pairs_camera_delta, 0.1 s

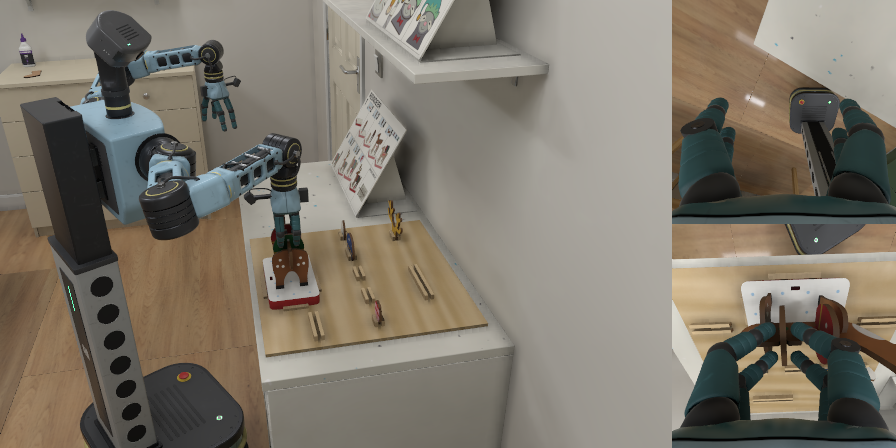R -113 32 1476, 2 87 49, -16 -48 86, 15, tips 19 -16 130, 19 15 131, -19 15 131, -19 -15 131. L -380 -334 2043, 2 88 47, 62 36 -70, 112, tips 19 66 131, 19 -66 131, -19 -66 131, -19 66 131. Base. Camera 878, -2 -88 -47

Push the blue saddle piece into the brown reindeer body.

R: position x=+0 y=-20 z=-11 rotation rx=+0.2 ry=+0.2 rz=+0.1 grip=+11 thumb thumb_x=+0 thumb_y=-5 thumb_z=+0 index index_x=+0 index_y=+6 index_z=+0 middle middle_x=+0 middle_y=+6 middle_z=+0 ring ring_x=+0 ring_y=-6 ring_z=+0 | L: position x=+0 y=+0 z=+0 | base forward=+0 left=+0 turn_left=+0.0
